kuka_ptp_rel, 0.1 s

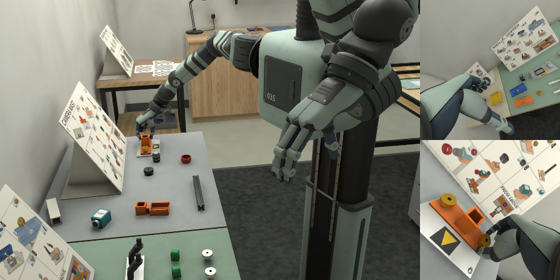R joints 97 106 40 70 9 -14 -89, 254 -692 31, 1 0 -100, 93 -37 1, 18, tips 12 18 105, 13 61 105, 5 37 62, -8 34 55. L joints 154 -10 -77 113 -72 -22 -13, 397 396 442, 0 0 -100, -100 0 0, 81, tips 13 10 103, 18 -89 104, 3 -89 105, -11 -90 102. Torso joints 821. Base. Camera 750 774 710, -43 -80 -42, -87 49 -3

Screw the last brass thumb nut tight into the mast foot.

R: GRIP(16.2)
R: SET_thumb({thumb_x 0.2, thumb_y 2.9, thumb_z 0.0})
R: SET_index({index_x 0.0, index_y -1.5, index_z 0.0})
